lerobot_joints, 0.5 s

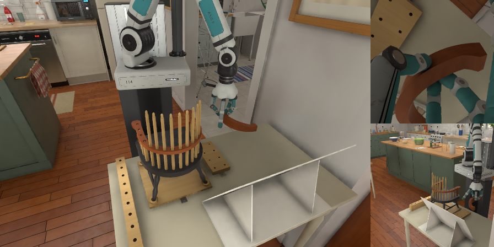R joints -58 22 129 0 29 -27, 270 344 184, 0 1 -100, 8 100 1, 14, tips 0 -15 145, 90 -29 145, 7 13 145, -6 13 145, -100 -32 140. Torso joints 712. Base. Camera 996 66 662, -81 12 -58, 15 99 0
{"j1.pos": -58.4, "j2.pos": 22.0, "j3.pos": 128.9, "j4.pos": 0.5, "j5.pos": 28.6, "j6.pos": -27.5, "grip.pos": 9, "thumb_x.pos": 0.0, "thumb_y.pos": -15.4, "thumb_z.pos": 145.5, "index_x.pos": 90.2, "index_y.pos": -29.3, "index_z.pos": 145.0, "middle_x.pos": 6.9, "middle_y.pos": 13.2, "middle_z.pos": 144.8, "ring_x.pos": -6.3, "ring_y.pos": 12.6, "ring_z.pos": 144.6, "little_x.pos": -99.8, "little_y.pos": -32.3, "little_z.pos": 140.1, "t1.pos": 711.5, "forward.pos": 0.0, "left.pos": 0.0, "turn_left.pos": 0.0}

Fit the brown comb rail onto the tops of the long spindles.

{"j1.pos": -54.0, "j2.pos": 4.8, "j3.pos": 128.9, "j4.pos": -0.1, "j5.pos": 46.3, "j6.pos": -49.5, "grip.pos": 0, "thumb_x.pos": 0.0, "thumb_y.pos": 11.2, "thumb_z.pos": 126.2, "index_x.pos": 89.5, "index_y.pos": -28.9, "index_z.pos": 145.5, "middle_x.pos": 1.9, "middle_y.pos": -8.8, "middle_z.pos": 130.8, "ring_x.pos": -1.8, "ring_y.pos": -8.4, "ring_z.pos": 131.6, "little_x.pos": -99.7, "little_y.pos": -32.3, "little_z.pos": 140.6, "t1.pos": 711.5, "forward.pos": 0.0, "left.pos": 0.0, "turn_left.pos": 0.0}
